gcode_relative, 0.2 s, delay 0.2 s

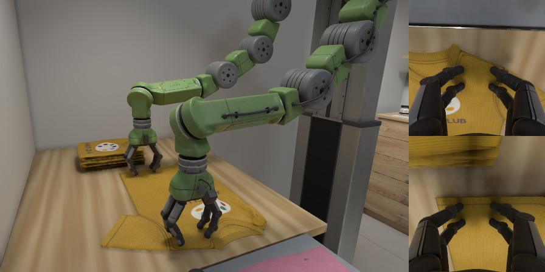R 583 -201 21, 0 0 -100, -100 0 0, 47, tips 18 -31 146, 18 32 146, -18 31 146, -18 -31 147. L 581 204 21, 0 0 -100, 100 0 0, 47, tips 19 31 147, 18 -31 147, -18 -31 146, -18 32 147. Base. Camera 797 677 379, -44 -86 -26, -89 45 3

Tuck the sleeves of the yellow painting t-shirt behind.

T1 G91 G1 X-0.4 Y0.8 Z-5.1 A0.0 B0.0 C0.0 S47.4
T2 G91 G1 X-0.1 Y0.2 Z-2.4 A0.0 B0.0 C0.0 S46.2
